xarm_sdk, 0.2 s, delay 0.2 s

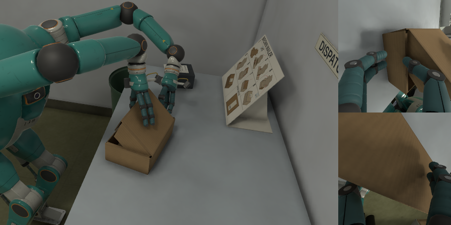R 533 9 926, 21 -24 -95, 61 -73 32, 126, tips 0 -75 146, 12 74 147, -12 74 147. L 589 138 872, 4 -69 -72, -21 -71 67, 30, tips 0 24 145, 12 -23 146, -12 -23 147. Base. Camera 746 -787 1537, -12 81 -58, 97 23 12
right.set_servo_cartesian([532.5, 9.0, 926.2, 161.5, 0.0, 40.1])
right.set_gripper_position(850)
right.move_thumb(0.0, -74.9, 146.0)
right.move_index(11.5, 74.0, 146.5)
right.move_middle(-11.5, 73.9, 146.6)
left.set_servo_cartesian([588.8, 137.7, 872.0, 137.0, -10.2, -7.5])
left.set_gripper_position(203)
left.move_thumb(0.0, 24.4, 145.3)
left.move_index(11.5, -22.8, 146.4)
left.move_middle(-11.5, -22.8, 146.8)
base.move(0.0, 0.0, 0.0)

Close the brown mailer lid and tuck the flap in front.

right.set_servo_cartesian([533.5, 5.2, 924.5, 163.9, 0.2, 38.5])
right.move_thumb(0.0, -71.8, 147.2)
right.move_index(11.5, 74.2, 146.0)
right.move_middle(-11.5, 73.6, 146.4)
left.set_servo_cartesian([587.6, 138.2, 862.1, 138.2, -9.7, -7.9])
left.set_gripper_position(103)
left.move_thumb(0.0, 13.4, 143.3)
left.move_index(11.5, -22.9, 146.4)
left.move_middle(-11.5, -23.5, 146.7)
base.move(0.1, -0.2, 0.0)
